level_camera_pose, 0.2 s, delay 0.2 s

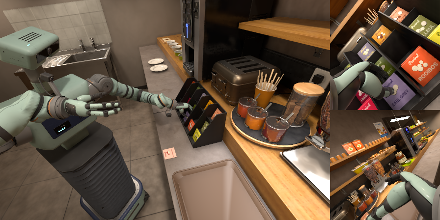R -184 221 369, 77 18 62, 63 0 -78, 81, tips 13 -10 103, 18 89 104, 3 90 105. L 82 597 732, 34 94 7, -92 35 -20, 17, tips 12 -24 105, 20 -54 105, 5 -54 105. Camera 1478, -6 60 80, 99 11 0
R454555342577518562563500422081t500500500i500500500m500500500 L520649433534594507408535480017t500500500i500500500m500500500

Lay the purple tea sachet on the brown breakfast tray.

L520649433534594507408535480003t501491500i500505500m500505500
